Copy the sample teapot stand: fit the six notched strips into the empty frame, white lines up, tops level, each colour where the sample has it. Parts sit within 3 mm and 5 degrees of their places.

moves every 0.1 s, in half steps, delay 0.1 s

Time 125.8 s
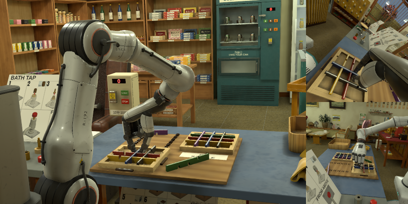C512 R482604559493600503409493540000t521549676i524578678m508561591r486560582l469558574e461509470

R502468499t500496500m501500510r500496505l500498505
R507456503500508500500t500499500r500498509
R514450508500520500500m501500505
R527460516499538498500m500500503r500501505l501500502
R539478520499554498500m500500503r500500503l501500502
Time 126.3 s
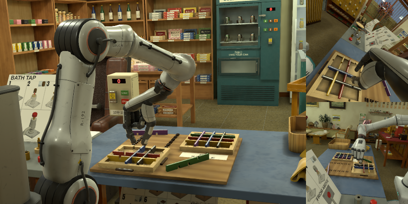C512 R484594560493600503413493549007t521546676i522588678m509560600r486557591l469556579e459508467

R544492524501562497500t500499500r500500502l501500502
R543498523501562497500m500501502l500500502
R542498521502562496500m500501502l500500503
R542500518502562496500m500501502
R541498517502562496500m500501502
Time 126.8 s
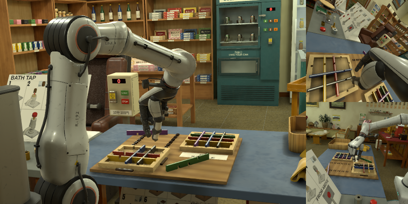C512 R496593567496600503454495589008t521545676i522588678m509561604r486557593l469556583e455507461

R538498516502562496500l501499501
R535498511501564494500
R534498509501562494500
R529498505501556494500
R525498503501552494500
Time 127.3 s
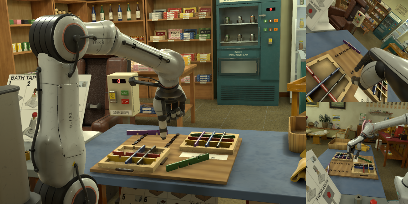C512 R506593570498600504510497599008t521545676i522588678m509562605r486557594l470555584e450506454

R522498501501548494500
R519498497500548496500
R518498496501546497500
R517498494501544497500
R515500490498544497500
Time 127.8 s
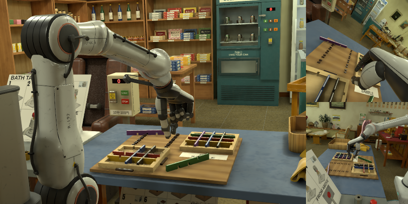C512 R512592570500600504553497585008t521545676i522588678m509562605r486557594l470555584e447506451

R514500489498546497500
R517498485498550497500
R518498479497556499500
R517500475497560499500
R514500470496562498500
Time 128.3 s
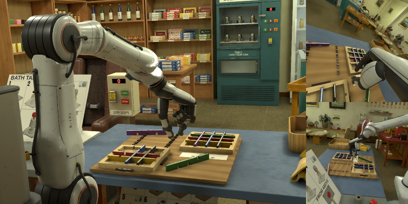C512 R516592565501600503587498550008t521545676i522588678m509562605r486557594l470555584e447506451

R512498466496560498500
R511500460496562498500
R508500457497562499500
R505500455496562500500
R505500452496562500500
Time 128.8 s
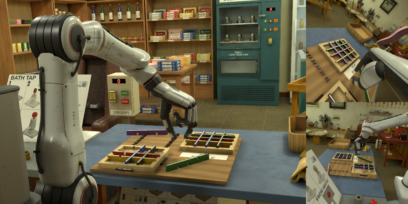C512 R519592555502600502600499494008t521545676i522588678m509562605r486557594l470555584e449506456

R504502450496560500500
R501502445497562502500
R501502441497564502500
R499502442497562502500
R499506442497560502500
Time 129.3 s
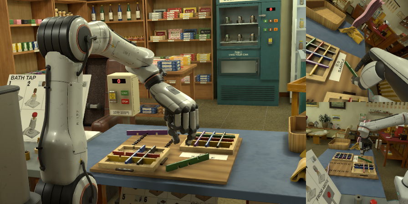C512 R519592543501600501583500444008t521545676i522588678m509562605r486557594l470555584e451507462

R499516449497552502500
R499524461497538502500
R498526475497522502500
R498522489
R499512498
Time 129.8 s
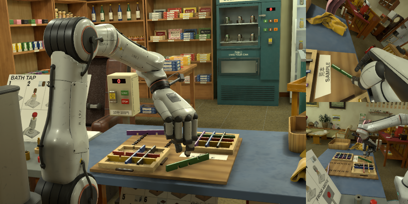C512 R519597531499600500554501416008t521545676i522588678m509562605r486557594l470555584e454507466

hold
R501500497500500500500
hold
hold
hold
R497508499t500504500i500496500
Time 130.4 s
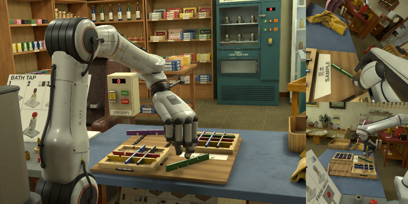C512 R519599531499600500554500416008t521545676i522588678m509562605r486557594l470555584e454508466

R497520499
R497530499i500495500
R499530498t500503500i501495500
R501524497i501495500
R501514497t500503500i501495500
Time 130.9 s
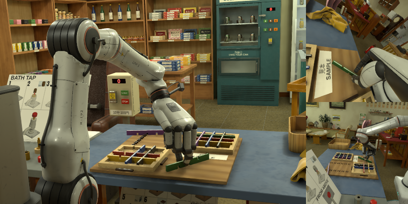C512 R518605531499600499554500416000t521550676i523581678m509562605r486557594l470555584e455508468

Rt500503500i500495500
Rt500503500i500495500
Rt499500500i500499499
Rt500504499i501496498m500500498r500501498l500501498
Rt501506498i501495498m500499495r500500496l501500496
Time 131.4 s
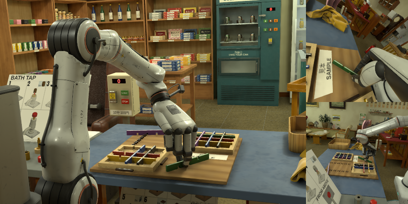C512 R518606531499600500554500416000t521551677i523577678m509562605r486557593l470555584e455508468

Ri501494498r500500496l501501496
R500496500m500500495r500500496l501501496
R500484500m500500495r500500496l501501496
R500470500r500501496l500501497
R500452500500498500500m500500496r500501496l500501497
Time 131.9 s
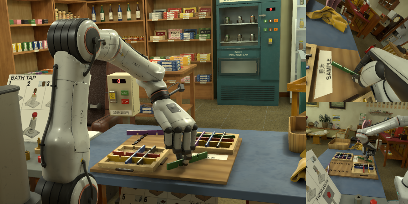C512 R518604532499600500554500416000t521552676i523576678m509561597r486557587l470557578e455508468

R498442501500494500500m500500496r499501497l500501497
R489444509500476500500
R481450519500456500500m500501497r499502498l500501498
R473470524500446500500
R472486527501440502500
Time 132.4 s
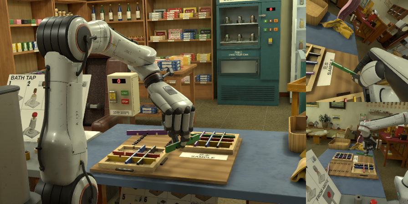C512 R516591534499600500568500427000t521552676i523576678m509562593r486558583l470558574e451507461

R472496527501440502500
R471498525501440502500
R469500526503440501500
R469500526503440501500
R472500527504440502500
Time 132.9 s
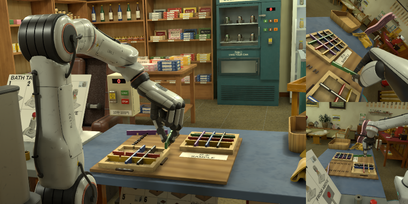C512 R508590542499600499598501480000t521552676i523576678m509562592r485559582l469559574e446506448

R470500528502438503500
R471500525502438503500
R471500525504440502500
R472500527504440502500
R472498527504440502500
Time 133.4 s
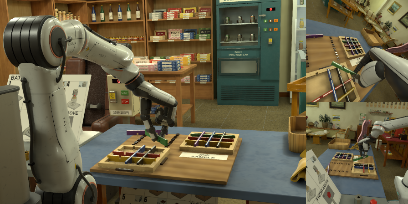C512 R500590550498600498593502537000t521552676i523576678m509562592r485559582l469559574e442507437

R472498527504440502500
R471500525504440502500
R471506525502440503500
R474510526502442503500
R481522522502454503500
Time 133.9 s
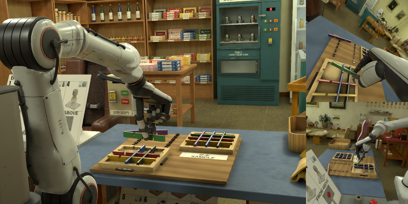C512 R492590557499600496557503582000t521552676i523576678m509562592r485559582l469559574e440507434

R485534514502466503500
R491534508504480502500
R497526502
hold
R501504497
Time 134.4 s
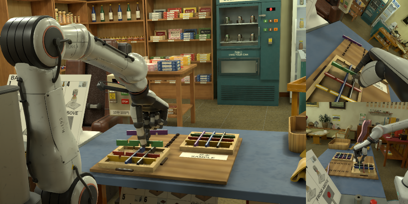C512 R489597560500600497537503593000t521552676i523576678m509562592r485559582l469559574e441507438

hold
hold
R500500500t501506499i501496499m499498499r500501499
hold
hold
Ri501494498m499498499
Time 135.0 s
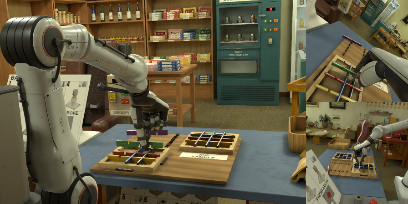C512 R489598560499600498538502593000t521553676i524577678m509561591r486560582l469559574e441507438

Rt501505498
Ri500494498
hold
hold
hold
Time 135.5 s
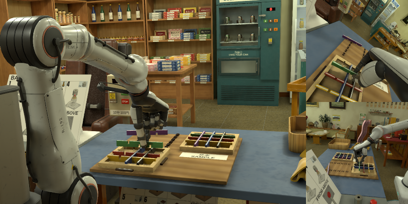C512 R489598560499600498538502593000t522552676i523576678m508559590r486560581l469559574e441507438

R502510499498504501500
R503518498498508504500
R501520497
R501512497502502499500
R500508500
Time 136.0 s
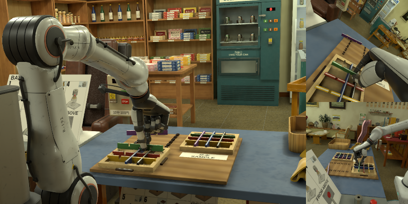C512 R489600560497600497541504591000t522552676i523576678m508559590r486560581l469559574e441506439

R501502502502500499500
R502502503503500501500
R501502502504500500500
R497502495508500497500
R495502489511500495500
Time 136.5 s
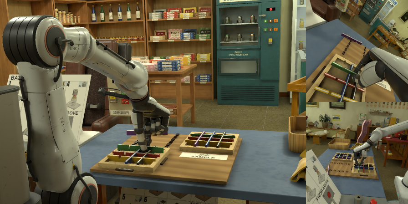C512 R490602561498600499541502591000t521552676i523576678m508559590r486560581l469559574e441506439

R500504493
R502504499504500500500
R501504502
R502504499500500500500
R501506497
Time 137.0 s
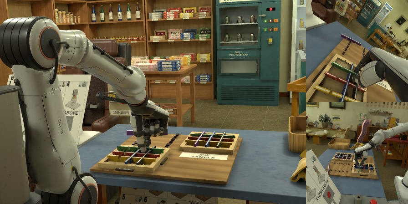C512 R489603560500600505541496591000t521552676i523576678m508559590r486560581l469559574e440507436

R499508498
R500504500
hold
hold
hold
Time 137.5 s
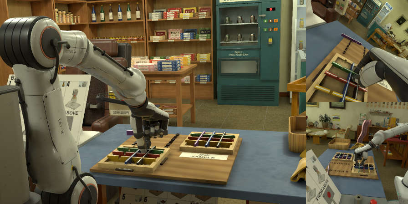C512 R489605560500600504541496591000t521552676i523576678m508559590r486560581l469559574e440507437

Rt501503499i501497499
R499502498t500501500i500499500
R499500498t500499500i500501500
R502498499t500498500i499502500
R502496499t500498500i499502500
R500494500t500497500i499503500
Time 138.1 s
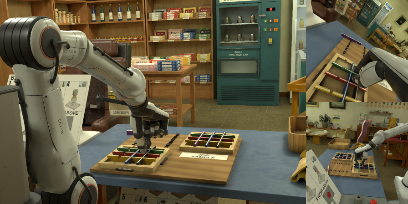C512 R489605560500600504541496591000t521550676i523578678m508559590r486560581l469559574e440507436

R500482500t500494500i499509500m501500503r500498503l500499502
R501470502t500496500m501502507r500496505l500499505
R503456512500498500500t500498500i499507500m501501507r500498509l500498504
R503452531498494501500m500500505l500499503
R507464567498490501500m500502506r500501505l501498505
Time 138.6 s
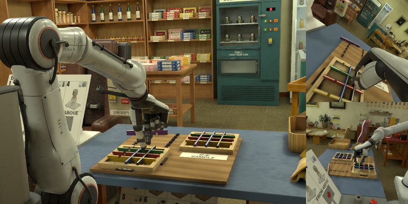C512 R490597562500600505540496591007t521545676i522587678m509560597r486557589l469557578e440507436

R509480601497486499500m500502506r500500503
R511492618497482499500m500502505r500500503l501499504
R512496620498482501500m500500503l501500503
R511498618500484500500m500500502
R510500617502484499500
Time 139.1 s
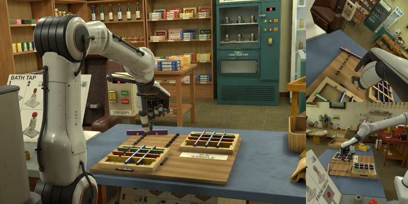C512 R492593590499600500527500596008t521545676i522588678m509562604r486557594l470555584e450506460

R510502617503482501500
R510504614503484501500
R507512595503488501500
R504518571503490501500
R503520538
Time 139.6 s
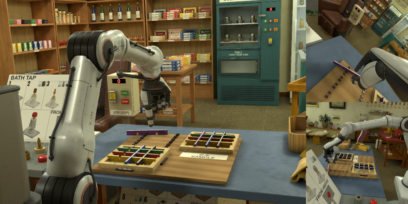C512 R494595619499600498512502599008t521545676i522588678m509562605r486557594l470555585e460516488

R503518512504498500500
R502508499
hold
R501498497
hold
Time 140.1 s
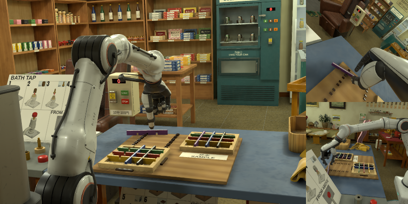C512 R494598623500600499510501599008t521545676i522588678m509562605r486557594l470555585e462519493

hold
hold
R500506500503498501500
R498516501504498500500
R498526501
R499528498502498499500
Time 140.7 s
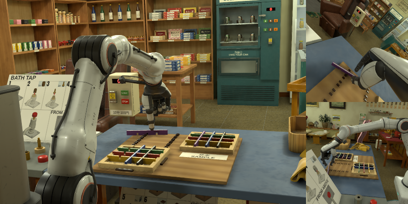C512 R494600623500600501510499600008t521545676i522588678m509562605r486557594l470555585e462518493

R501522497
R501512497
hold
hold
hold
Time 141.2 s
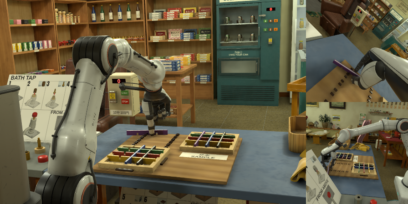C512 R494606623500600502509498600008t521545676i522588678m509562605r486557594l470555585e462519494

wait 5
Rt500504500i500496500
hold
Ri500495500
Rt500503500i501495500
Rt500503500i501495500
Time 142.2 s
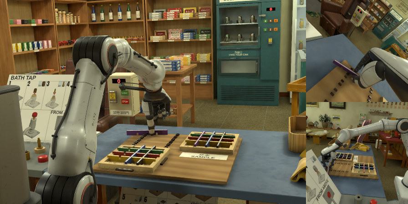C512 R494606623500600502509498600002t521549676i522583678m509562605r486557594l470555585e462519494

Rt500503500i501495500
Rt500503500i500495500
Rt500503500i500495500
Rt500501500i500498499r500500499
Rt500505498i501495497m500500496r500500496l500501497
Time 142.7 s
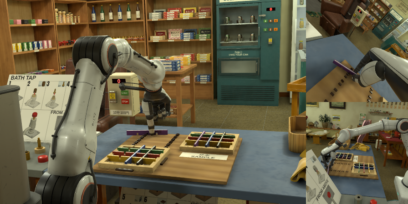C512 R494605623500600502509498600000t521552677i523577679m509562605r486557594l470555585e462519494

Rm500499495l501500496
Rt501507498i501493498r500500496l501501496
Rm500500495r500500496l501501496
R501496497500504500500m500500495r500500496
R501496497500508500500m500500496r500501496l500501497
